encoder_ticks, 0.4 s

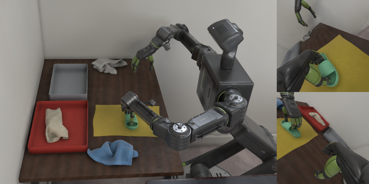R joints 94 77 -66 136 -97 83 -133, 375 -256 955, 1 -1 -100, 98 21 1, 70, tips 15 5 124, 21 90 126, 4 89 125, -13 90 121, -28 92 108. L joints 87 33 -88 92 115 -59 -43, 460 18 841, -1 -7 -100, 9 99 -7, 58, tips 15 -10 124, 21 -83 126, 4 -84 125, -13 -84 121, -28 -87 109. Torso joints 281. Base. Camera 640 1392 1935, -12 -82 -56, -99 11 6
3112,2928,1296,3592,940,2992,530,70,15,5,124,21,90,126,4,89,125,-13,90,121,-28,92,108,3038,2423,1052,3093,3353,1377,1553,58,15,-10,124,21,-83,126,4,-84,125,-13,-84,121,-28,-87,109,281,0,0,2048

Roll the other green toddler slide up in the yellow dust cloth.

3112,2928,1296,3592,940,2992,530,70,15,4,124,21,90,126,4,89,125,-13,90,121,-28,92,109,3037,2425,1052,3095,3353,1377,1553,64,15,-7,124,21,-86,126,4,-87,125,-13,-87,121,-28,-89,109,281,0,0,2048
